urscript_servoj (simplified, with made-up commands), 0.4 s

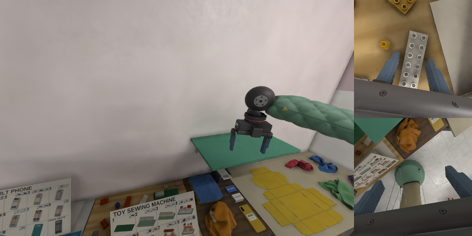R joints 94 52 -74 124 -77 105 -107, 611 -197 581, 0 0 -100, 0 -100 0, 110. L joints 60 82 -124 131 1 -45 89, 382 426 24, 42 -4 -91, -8 -100 0, 47. Torso joints 855. Base. Camera 153 18 874, 92 16 -35, 17 -99 0
right: servoj([1.6392, 0.9139, -1.2879, 2.1559, -1.3490, 1.8256, -1.8657])
right: rq_move(0)
left: servoj([1.0472, 1.4329, -2.1640, 2.2850, 0.0207, -0.7939, 1.5586])
left: rq_move(145)
set_torso([0.855])
set_base([0.000, 0.000, 0.0000])

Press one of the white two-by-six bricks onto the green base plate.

left: servoj([1.0421, 1.4293, -2.1635, 2.2818, 0.0157, -0.7932, 1.5642])
left: rq_move(215)
